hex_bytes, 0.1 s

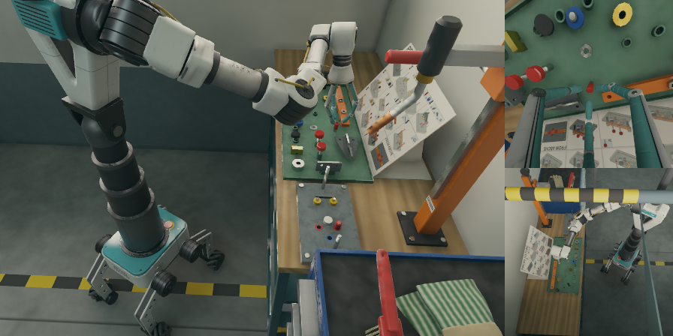R 321 742 955, 10 98 -18, 79 3 61, 30, tips 0 -22 199, 18 10 200, -18 11 199. Base. Camera 1583, 1 72 69, 100 -2 0

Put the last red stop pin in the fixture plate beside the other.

80B80183F800800800D51800800800800800800800800800800800800
